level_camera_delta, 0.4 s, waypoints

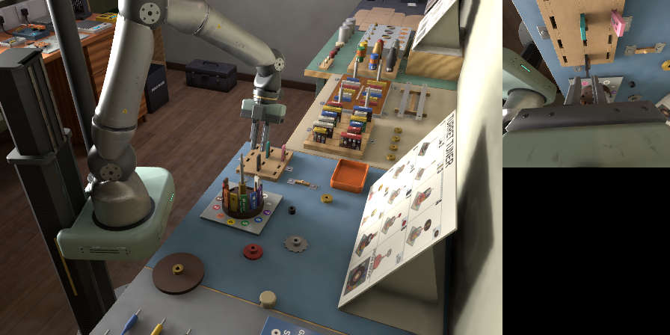R 14 612 993, -15 93 -35, 92 0 -38, 18. Base. Camera 703, 0 57 82, 100 1 0

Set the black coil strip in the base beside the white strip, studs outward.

R502523498500500500500 B500500500
